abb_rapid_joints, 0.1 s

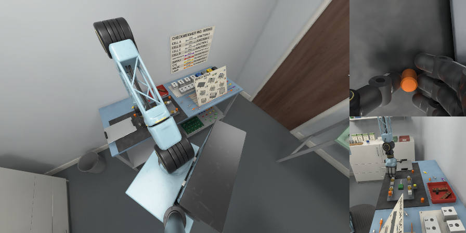R joints 27 47 -1 131 20 1 88, 460 -209 37, 0 0 -100, -71 -70 0, 18, tips 0 -20 175, 30 17 177, 0 21 178, -30 18 177. Torso joints 628. Base. Camera -24 140 968, 28 -50 -82, -87 -49 0
MoveAbsJ [26.8,47.5,-0.7,131.4,20.1,1.0,87.9], vmax, fine, tool0;
g_MoveTo 18.2;
Set_thumb [0.0,-20.1,174.7];
Set_index [30.3,17.5,177.0];
Set_middle [0.0,21.4,178.2];
Set_ring [-30.3,18.1,177.0];
Set_torso [628.0];
Set_base [0.0,0.0,0.0];

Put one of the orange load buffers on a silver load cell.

MoveAbsJ [26.4,45.2,-1.3,132.1,18.5,2.5,86.0], vmax, fine, tool0;
g_MoveTo 3.2;
Set_thumb [0.0,-15.8,173.0];
Set_index [30.3,16.2,176.4];
Set_middle [0.0,14.4,176.2];
Set_ring [-30.3,17.8,177.0];
Set_base [0.1,-0.1,0.0];
